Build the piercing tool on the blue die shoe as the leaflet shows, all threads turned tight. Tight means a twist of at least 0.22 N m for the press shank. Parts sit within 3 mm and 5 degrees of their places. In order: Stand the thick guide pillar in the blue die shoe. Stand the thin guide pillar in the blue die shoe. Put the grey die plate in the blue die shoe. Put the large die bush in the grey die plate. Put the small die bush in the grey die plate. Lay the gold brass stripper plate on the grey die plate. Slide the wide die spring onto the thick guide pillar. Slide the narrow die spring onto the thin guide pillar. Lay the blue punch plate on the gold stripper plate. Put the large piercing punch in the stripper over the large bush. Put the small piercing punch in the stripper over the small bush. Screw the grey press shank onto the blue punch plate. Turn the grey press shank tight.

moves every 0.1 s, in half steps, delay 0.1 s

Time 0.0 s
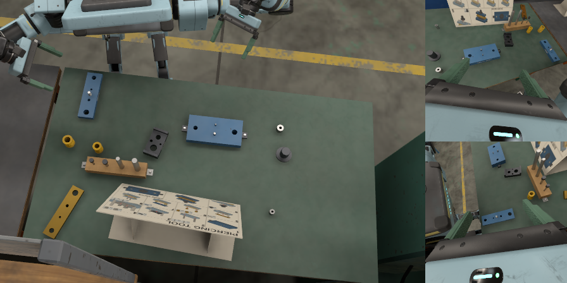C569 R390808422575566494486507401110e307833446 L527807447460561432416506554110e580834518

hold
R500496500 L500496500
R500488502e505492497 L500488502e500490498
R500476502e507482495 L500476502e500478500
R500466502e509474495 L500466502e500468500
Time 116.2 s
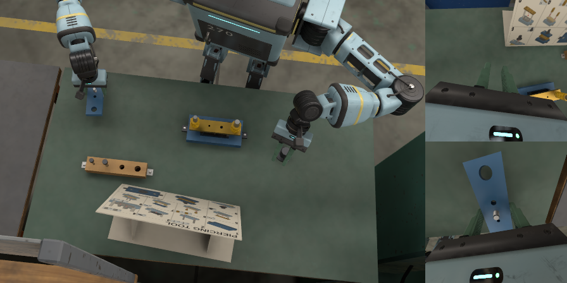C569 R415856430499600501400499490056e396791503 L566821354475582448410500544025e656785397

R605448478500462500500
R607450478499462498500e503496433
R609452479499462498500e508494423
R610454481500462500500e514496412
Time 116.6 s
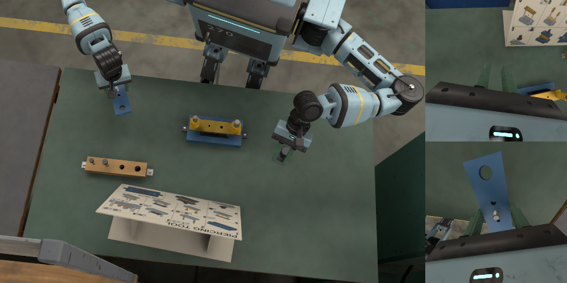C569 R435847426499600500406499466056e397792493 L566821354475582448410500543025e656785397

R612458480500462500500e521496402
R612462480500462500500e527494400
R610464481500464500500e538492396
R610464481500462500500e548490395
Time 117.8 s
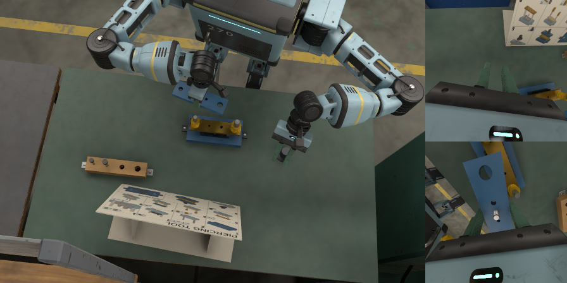C569 R510830412499600500469500405056e439787427 L566821354475582448410500543025e656785397

R580510485500474500500e575502466
R554516491500480500500e550508479
R528518494499486498500e524512491
R510514498500492500500e508508497
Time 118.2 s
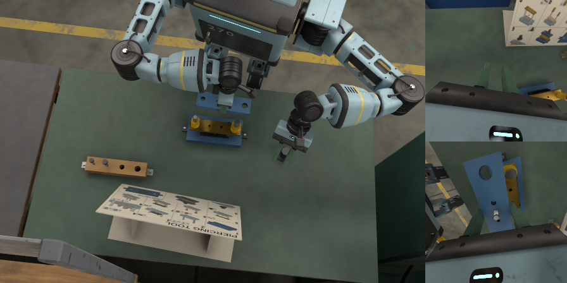C569 R526834409499600500488500401056e452789422 L567822354475582448410500543025e656785397

R499504498e500502500
R500496500500500500500e498500501
Re498498501
hold
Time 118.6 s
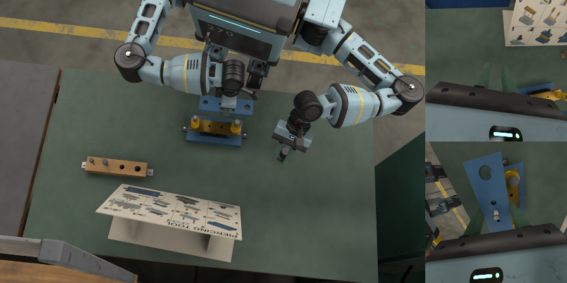C569 R527836409499600500490500400056e452789422 L566821354475582448410500544025e656785397

R498494501
hold
hold
hold
R487494481
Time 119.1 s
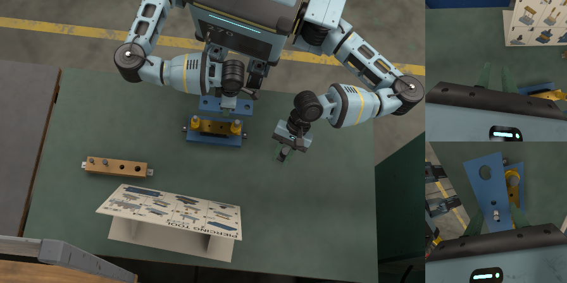C569 R527836409499600500490500400056e452790422 L566821354475582448410500544025e656785397

R473496463
R464496456
R468496459
R477500468
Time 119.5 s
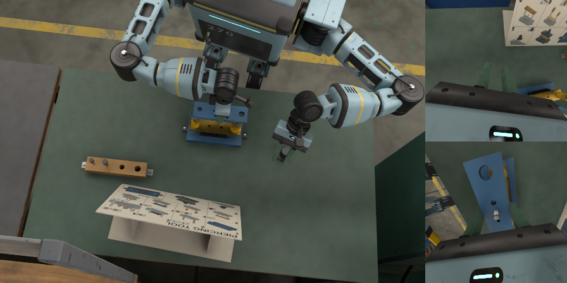C569 R520837400499600501490500400056e448790423 L566821354475582448410500544025e656785397

R487502481498500501500
hold
R499494498
hold
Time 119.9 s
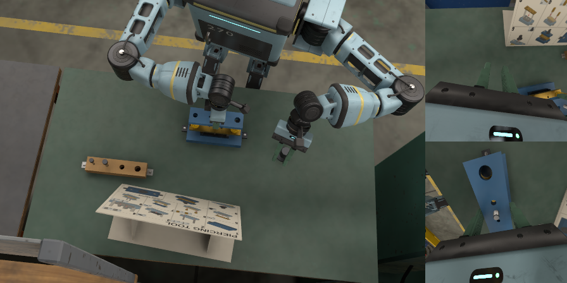C569 R518838398499600500490500400056e447790424 L566821354475582448410500544025e656785397

hold
R499496503
R499498503
R499502503
R501502502
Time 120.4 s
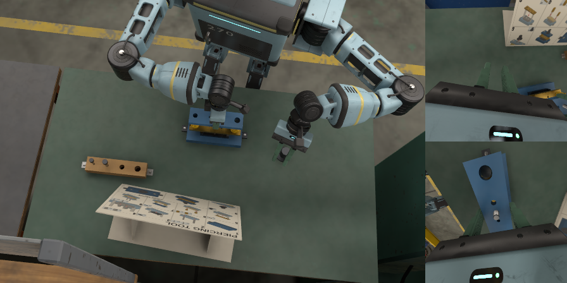C569 R518840398499600500491500400056e447791424 L566821354475582448410500544025e656785397

hold
R500494500
hold
hold
R501512502
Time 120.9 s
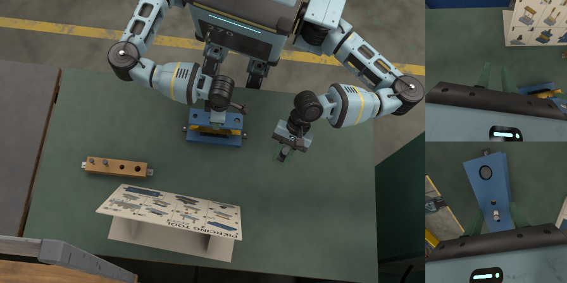C569 R518840398499600500491500400056e447791424 L566821354475582448410500544025e656785397

R503528503
R501526504
R500508500
R500500500
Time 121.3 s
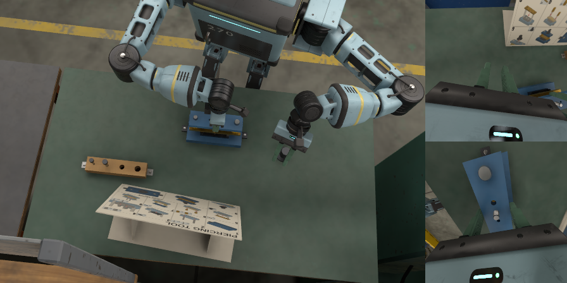C569 R519846398499600500490499400056e447794424 L566821354475582448410500544025e656785397

hold
hold
R500494500
hold
hold
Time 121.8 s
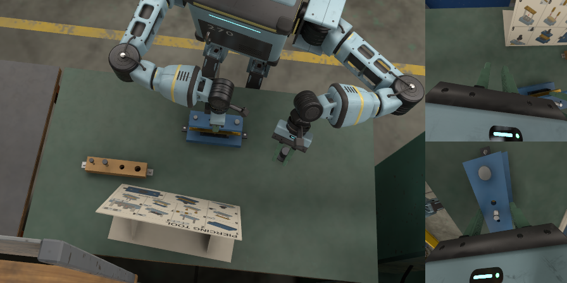C569 R519846398499600500490500400056e447794424 L566821354475582448410500544025e656785397

hold
R500492500
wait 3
R501492502500500500515
R501500502
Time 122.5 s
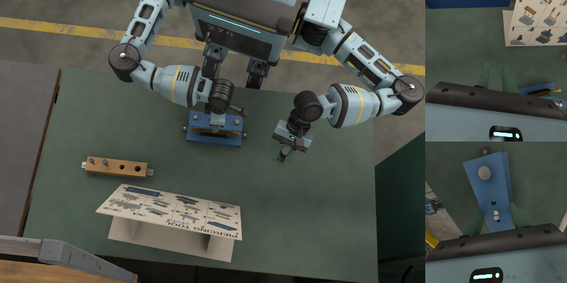C569 R519846398499600500490500400056e447794424 L566821354475582448410500544025e656785397

hold
hold
hold
hold
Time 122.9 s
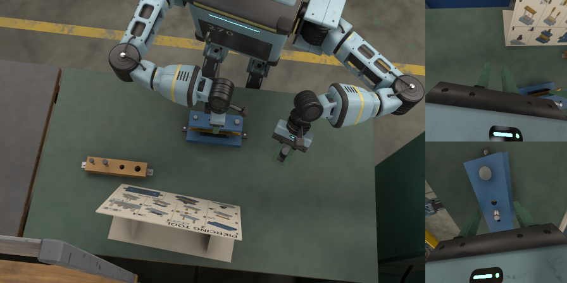C569 R519846398499600500490500400071e447794424 L566821354475582448410500544025e656785397

R500496500
R498480501500502500500
R492460496500508500500
R465448485500520500500
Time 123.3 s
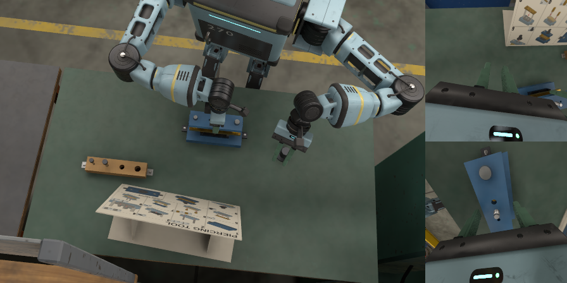C569 R518843398499600500489500401071e446792424 L566821354475582448410500544025e656785397

R433444476499534498500
R411454467499542496500
R398466461499544498500
R394476460499544498500
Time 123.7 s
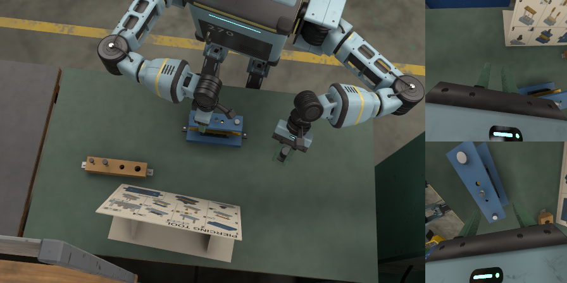C569 R503832392500600499464499407071e434787430 L566821354475582448410500544025e656785397

R393482459499542498500
R393488459499542498500
R393492459497544499500
R393498459498544501500
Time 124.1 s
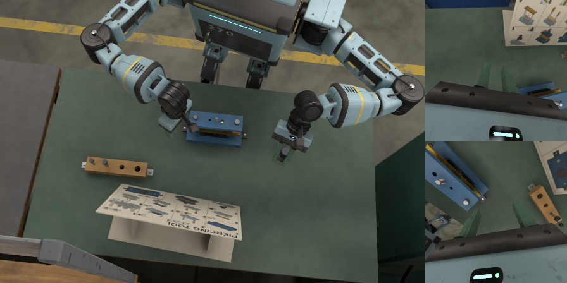C569 R480829383502600498435500424071e423786439 L567821354475582448410500544025e656785397

R393502459498544501500
R391504459497544499500
R391508459497542499500
R393514459497542499500
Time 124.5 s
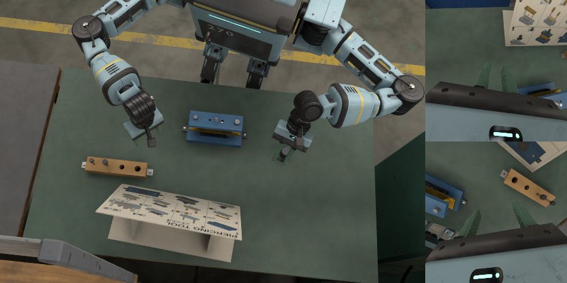C569 R459829376502600497416500446071e419786443 L567821354475582448410500544025e656785397

R394520460496544501500
R398528461496542501500
R408536464498540501500
R430540473498532501500
